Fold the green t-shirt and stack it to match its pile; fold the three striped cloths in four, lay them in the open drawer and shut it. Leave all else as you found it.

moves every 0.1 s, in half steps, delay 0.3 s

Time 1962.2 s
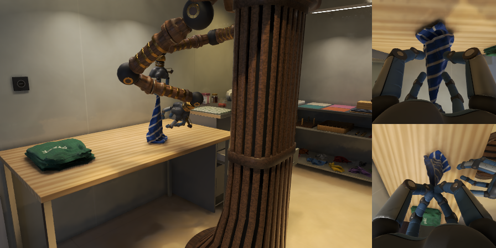C514 R454552682490599510501510401001t500487673i512501672m500508670r492498671e551458722 L474593662441557557480558421070t500545679i545500679m500455679r456500679e430515576

L521494478
L522496479t500501500m500499500
L522496479t500501500
L521494478t500502500i501500500m500498500r499500500
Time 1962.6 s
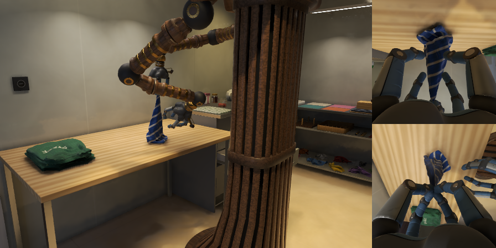C514 R454552682490599510501510401001t500487673i512501672m500508670r492498671e551458722 L478592658441557557480558421072t500546679i546500679m500454679r454500679e431516577

L519494479t500501500e505504506
L518494481
L514496488
hold
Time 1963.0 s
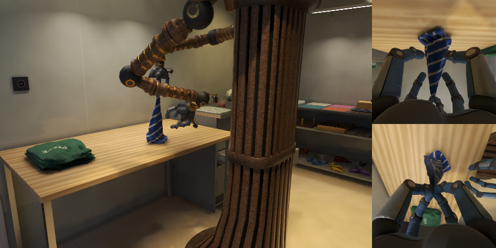C514 R454552682490599510501510401001t500487673i512501672m500508670r492498671e551458722 L482591654442557557480558421074t500547679i547500679m500453679r453500679e433518576

hold
hold
hold
hold
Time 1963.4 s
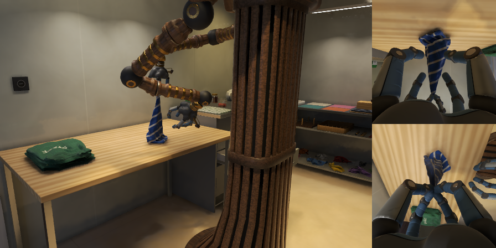C514 R454552682490599510501510401001t500487673i512501672m500508670r492498671e551458722 L485590651441557557480558421076t500548679i548500679m500452679r452500679e434519577

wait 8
R498492499499512502500 L501498498m500501500
R498486499498522503500 L501496498502500501500i499500499r501500499
R498484499498526503500 L501494498t500499501i499500500r501500500
R498482499499526504500 L501494498500500503500t500501500i499500500m500501500r501500500
R497482498498524506500 Lt500497499i494500499m500506498r505500499
R497484498499524504500 L501496498503500502500t500498500i499500500m500502500r501500500
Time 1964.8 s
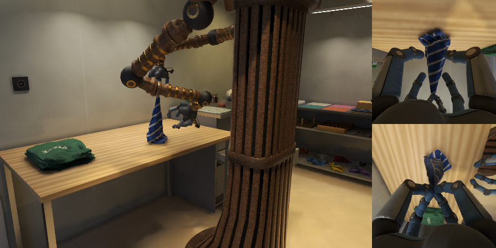C514 R453551682490599510492509401001t500487673i512501672m500508670r492498671e551458722 L485590652441557557480558421075t500548679i547500679m500453679r453500679e434519577

R498484499498526503500e492494497 Lm500501500
R496484499498526503500 L500496497502500501500
R496482499499526504500 L500494497i501500500
R498482499499526504500 L501494498503500502500t500499500i499500500r501500500
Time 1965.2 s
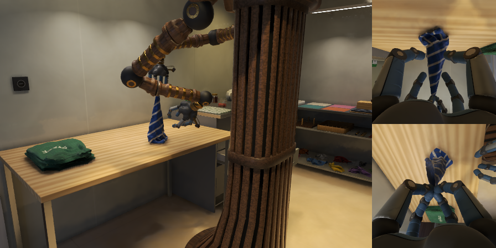C514 R453547682489599511473507404001t500487673i512501672m500508671r492498671e551459722 L485589652440555558479559422070t500546678i544500678m500456678r456500678e434519578

R500484497498524503500 L501496498i499500500
R498486499498524503500 L501496498500500503500m500501500e503492502
R498486499498524506500 L501494498500500503500e502490504
R498486499500524510500 L501496498502500501500
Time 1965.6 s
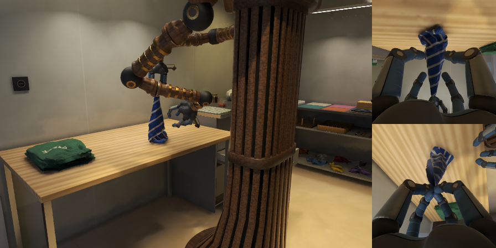C514 R451544682488599512456505411001t500487673i511501672m500508671r492498671e551457722 L485589652440555559478560423070t500545679i545500679m500455679r455500679e434520578

R501488498499524512500 L501498498502500501500
R501486498499522512500 L501496498t500499500
R500488497499522512500i471499477 L501494498502500501500i499500500r501500500
R500488497499524509500
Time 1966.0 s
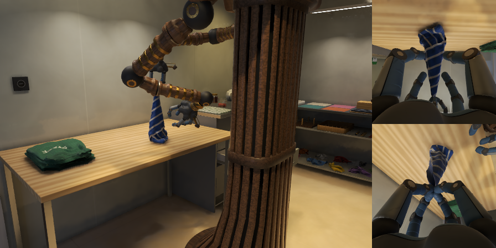C514 R451541683486598513437501422001t500487673i511501672m500508671r492498671e552457722 L485588652439553559477560423068t500544679i545500679m500456679r456500679e434519579

R500488497499522509500 L500496500502500501500
R500488497499522512500 L500496500t500499500i499500500m500501500r501500500
R501488498499524512500 L501496498502500501500t500496499i496500499m500505499r504500499
R501488498500524510500e500498500 L501496498t500499500i499500500m500501500r501500500
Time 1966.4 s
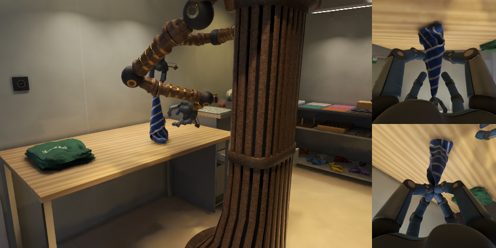C514 R450538683480597515424495435001t500487673i511501672m500508671r492498671e554458723 L485587652439552560477561424067t500544679i544500679m500456679r456500679e434519579

R498488499500522510500 L501496498500500503500
R500488497500522510500 L498496499t500501500m500499500
R500488497497522510500 L498496499502500501500i499500500r500500501
R500486497499522512500 L501496498i499500500
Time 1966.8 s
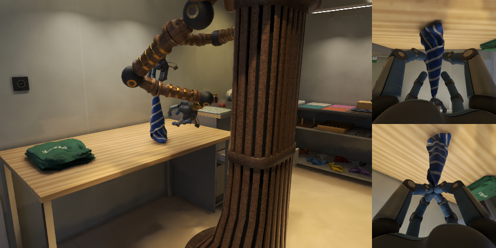C514 R450536683476595518416488448001t500487673i511501672m500508671r492498671e556459724 L485586652438551560477561424063t500541679i542500678m500458678r458500678e435519579

R500486497500524510500 L501496498502500501500r501500500
R500488497500524510500 L501496498t500499500m500501500
R500488497500522510500 L501496498502500501500t500497499i496500499m500504499r506500498
R500488497500522510500e494504498 L501494498t500499500i499500500m500501500r501500500
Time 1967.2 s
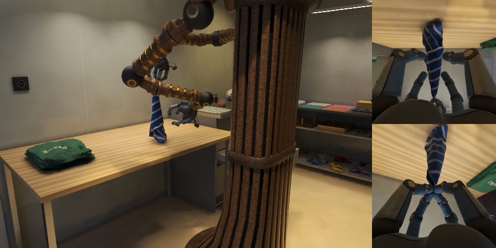C514 R449534683471593522409481463001t500487673i511501672m500508671r492498671e557460724 L484586652438550561476561425064t500542679i542500679m500458678r458500679e435519579

R500488497497524510500e492502497 L500496500502500501500t500497499i495500499m500504499r505500499
R500488497497524510500e497510498 L498496499t500499501i500500501m500500501r499500501
R500486497500522510500e495512497 L498494499502500501500t500498499i496500499m500504499r504500499
R500490497500520510500e489506495 L501496498502500501500t500501501i502500501m500499501r498500501
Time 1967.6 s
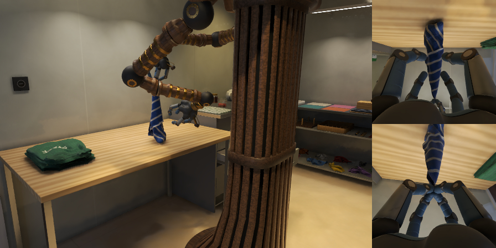C514 R449531683468591528406472482001t500487673i511501672m500508671r492498671e556462724 L484585652437549561475562425060t500540678i539500678m500460678r461500678e435519580

R500494497501512506500e492504497 L502498497502500501500
R500494497500504503500 Lt500501501
hold
hold
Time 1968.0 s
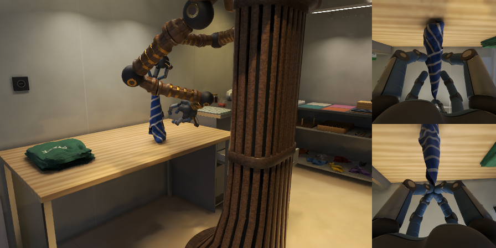C514 R449529684466589532406465499001t500487673i511501672m500508671r492498671e555463723 L484584652437548561475562426057t500539678i537500678m500462678r463500678e435519580

hold
hold
hold
hold
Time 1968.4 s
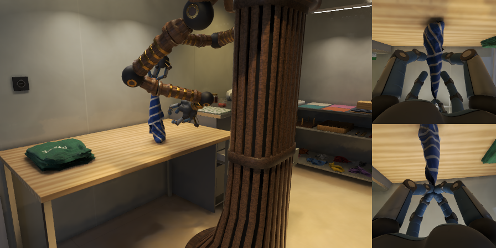C514 R448528684466588533407464501001t500487673i511501672m500508671r492498671e555464723 L484584652437547562475563426059t500540679i539500679m500461679r461500679e435519580

hold
hold
hold
hold
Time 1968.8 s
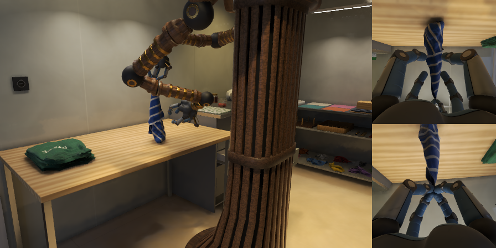C514 R448528683466588533407464501001t500487673i511501672m500508671r492498671e555463723 L484584652437547562475563426059t500540679i540500679m500461679r461500679e435519580

hold
hold
hold
hold
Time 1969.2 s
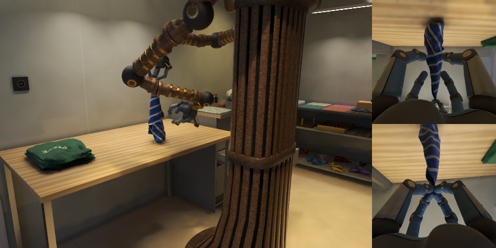C514 R448528684466588533407464501001t500487673i511501672m500508671r492498671e555463723 L484584652437547562475563426059t500540679i540500679m500461679r461500679e435519580

hold
hold
hold
hold
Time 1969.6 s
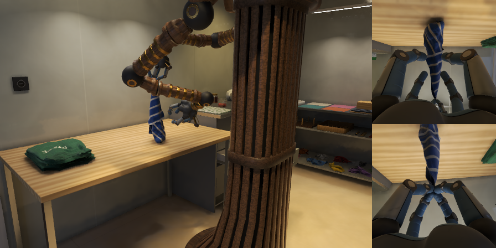C514 R448528684466588533407464501001t500487673i511501672m500508671r492498671e555463723 L484584652437547562475563426059t500540679i540500679m500461679r461500679e435519580

R501488498502504504500 L499490502
R501478498501506508500 L496482502498500499500
R501472498503508510500 L496478502497500498500
R501474498503508510500 L498478503497500498500
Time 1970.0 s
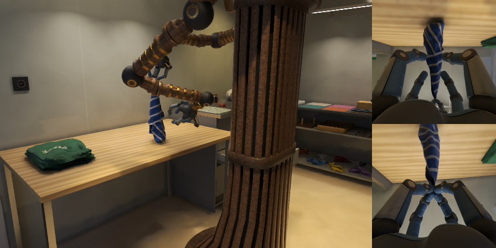C514 R448528684466588533407463501001t500487673i511501672m500508671r492498671e555463723 L484584652437547562475563426059t500540679i540500679m500461679r461500679e435519580

R500474497503508510500 L498478503497500498500
R500474497503508510500 L495478504
R501472498503508510500e500490500 L496478502500500497500e488482499
R501474498503508510500e500492500 L496478502498500496500
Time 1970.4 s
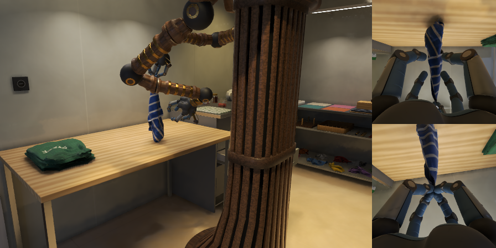C514 R448522684462585537410457506001t500487673i511501672m500508671r492498671e556463723 L483579653438550561476561425059t500540679i540500679m500461679r461500679e433516580

R500474500505506511500e500494500 L495478504497500498500
R500478497503506510500e498498499 L496482502
R501484498e497500498 L500488500498500499500
R501494498502502501500e497496500
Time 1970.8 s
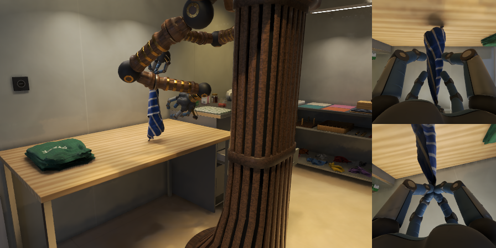C514 R448516684458581541414450510001t500487673i511501672m500508671r492498671e556461724 L482575655439552560477561424059t500540679i540500679m500461679r461500679e431513579

Re498502499 L501500498
Le498496499
hold
Rm500474479
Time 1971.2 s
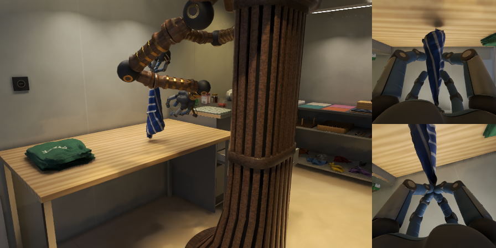C514 R447514684456579543416447512001t500487673i511501672m500508671r492498671e555460724 L481573655439553559478560423059t500540679i540500679m500461679r460500679e429512579

hold
hold
hold
R502500497
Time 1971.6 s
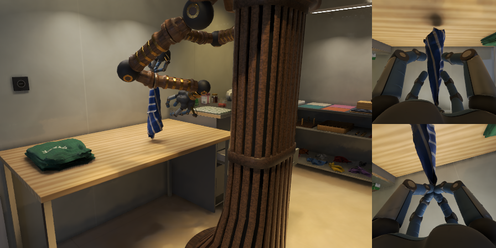C514 R447514685456579543416447512001t500487673i511501672m500508671r492498671e555461723 L481573655439553559478560423059t500540679i540500679m500461679r460500679e429512579

hold
hold
hold
hold
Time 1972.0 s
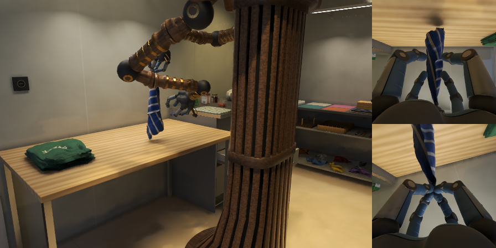C514 R447514684456579543416447512001t500487673i511501672m500508671r492498671e555461723 L481573655439553559478560423059t500540679i540500679m500461679r460500679e429512579

hold
hold
hold
hold
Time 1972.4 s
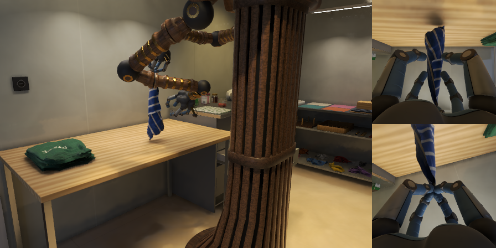C514 R447514684456579543416447512001t500487673i511501672m500508671r492498671e555461723 L481573655439553559478560423059t500540679i540500679m500461679r460500679e429512579

hold
hold
hold
hold
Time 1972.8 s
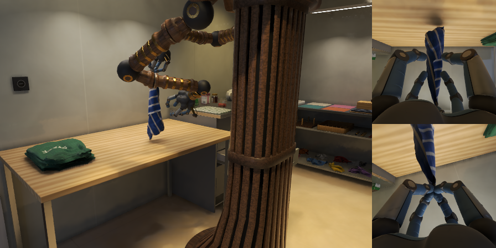C514 R447514684456579543416447512001t500487673i511501672m500508671r492498671e555461723 L481573655439553559478560423059t500540679i540500679m500461679r460500679e429512579

hold
hold
hold
hold
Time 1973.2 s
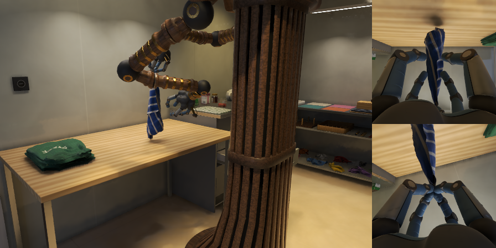C514 R447514684456579543416447512001t500487673i511501672m500508671r492498671e555461723 L481573655439553559478560423059t500540679i540500679m500461679r460500679e429512579

hold
hold
hold
hold
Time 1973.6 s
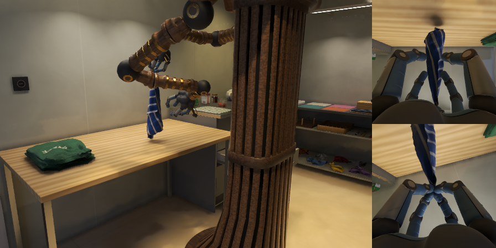C514 R447514684456579543416447512001t500487673i511501672m500508671r492498671e555461723 L481573655439553559478560423059t500540679i540500679m500461679r460500679e429512579

hold
hold
hold
hold
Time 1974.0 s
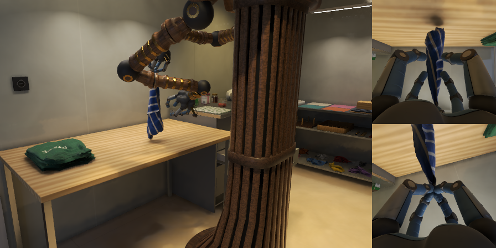C514 R447514684456579543416447512001t500487673i511501672m500508671r492498671e555461723 L481573655439553559478560423059t500540679i540500679m500461679r460500679e429512579

hold
hold
hold
hold
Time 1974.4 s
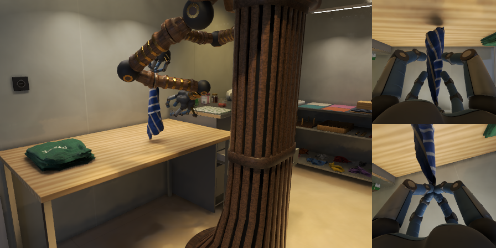C514 R447514684456579543416447512001t500487673i511501672m500508671r492498671e555461723 L481573655439553559478560423059t500540679i540500679m500461679r460500679e429512579

R504498498497506505500e504506501 L500502497
R506498502491514509500 L498504496
R508498503491516509500 L499504494
R508496503491516509500 L499506494t500499500i499500500m500501500r501500500
R505496503491516509500 L497504493498500499500
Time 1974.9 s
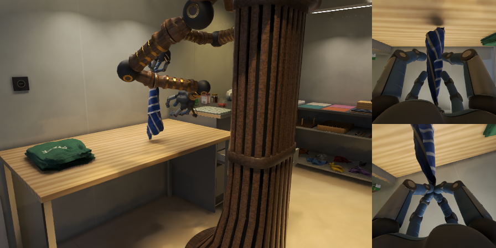C514 R448514684456579543417446514001t500487673i511501672m500508671r492498671e556461724 L481573655439553559478560423059t500540679i540500679m500461679r460500679e429512579

R505498503491516509500e506514502 L497504493
R506498502491516509500 L497504493
R508496503491514509500 L496504495
R508496503491514509500 L496504495500500497500
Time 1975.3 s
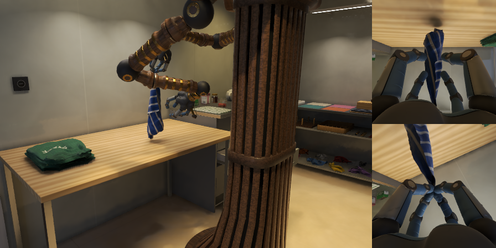C514 R449514685456579543423442526001t500487673i511501672m500508671r492498671e557466724 L480574654439553559478560423059t500539679i539500679m500461679r461500679e429512578

R506498502493516507500 L499506494
R506498502494516508500 L499506494
R506498502493516510500 L496506495
R508498503491516509500 L496504495
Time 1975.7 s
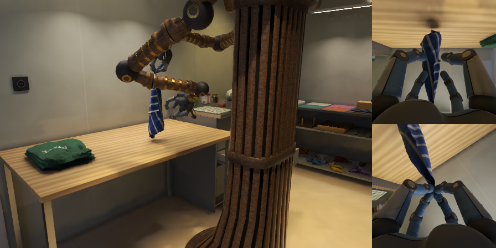C514 R450514687456579542432440541001t500487673i511501672m500508671r492498671e559469724 L479576653440555558478559422058t500539679i539500679m500461679r461500679e428512577

R507498505491516509500 L499504494t500499500i499500500m500501500r501500500
R507498505491516509500e507512500 L499504494498500499500
R506498502491516509500 L498504496
R506496502491516509500 L496504495
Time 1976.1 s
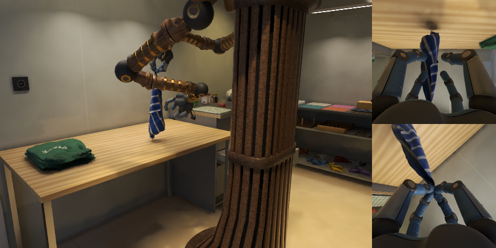C514 R451513688456579543441438553001t500487673i511501672m500508671r492498671e560474724 L479577652440555558479559422058t500539679i539500679m500461679r461500679e428512575

R506496502493514507500 L497506493
R504498501497508505500
hold
R502498497
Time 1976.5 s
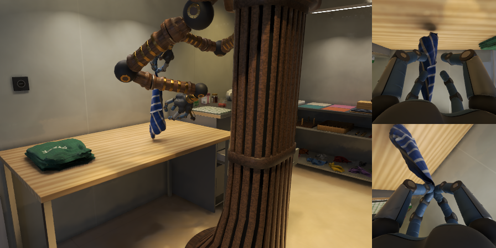C514 R452513689456579543453439564001t500487673i511501672m500508671r492498671e562477724 L478579652441556558479559422056t500538679i538500679m500462679r462500679e427512574

hold
hold
hold
hold
